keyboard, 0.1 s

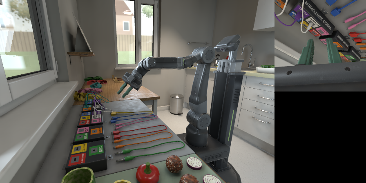R -92 201 734, -63 69 -37, 77 48 -41, 25. Base. Camera 1103, 0 25 97, 100 2 0

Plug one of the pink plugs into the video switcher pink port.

> d1 f6 s20 k5 e4 l3 z3
